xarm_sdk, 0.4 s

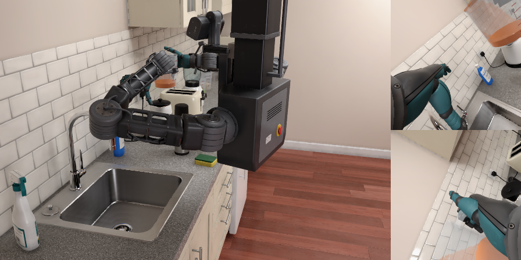R 543 -199 1418, 57 82 10, 82 -54 -21, 0, tips 67 94 79, 21 46 62, 4 45 55, -12 42 48. L 471 72 1308, 30 3 -95, -93 24 -28, 96, tips 15 37 106, 21 -129 107, 4 -131 108, -12 -131 105. Base. Camera -524 1276 1733, 48 -81 -35, -86 -51 0
right.set_servo_cartesian([542.7, -199.3, 1417.6, -65.5, -76.5, -58.5])
right.set_gripper_position(0)
right.move_thumb(67.2, 94.4, 79.2)
right.move_index(21.3, 45.8, 61.5)
right.move_middle(4.4, 44.7, 55.4)
right.move_ring(-12.5, 42.4, 48.3)
left.set_servo_cartesian([471.2, 71.6, 1307.5, -163.6, 5.7, -102.7])
left.set_gripper_position(850)
left.move_thumb(15.3, 36.6, 106.3)
left.move_index(21.0, -129.5, 107.1)
left.move_middle(3.7, -130.6, 108.1)
left.move_ring(-12.4, -130.6, 104.8)
base.move(0.0, 0.0, 0.0)

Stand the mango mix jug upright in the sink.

right.set_servo_cartesian([542.6, -200.0, 1418.2, -65.9, -76.3, -58.2])
right.move_thumb(64.5, 96.0, 80.2)
right.move_index(22.6, 48.1, 56.9)
right.move_middle(4.7, 47.1, 52.2)
right.move_ring(-12.4, 44.7, 46.5)
left.set_servo_cartesian([471.1, 70.8, 1307.5, -163.6, 5.7, -102.7])
left.set_gripper_position(845)
left.move_thumb(15.3, 36.8, 106.2)
left.move_index(21.1, -129.4, 106.8)
left.move_ring(-12.3, -130.6, 104.7)
base.move(-23.2, 78.6, 3.5)
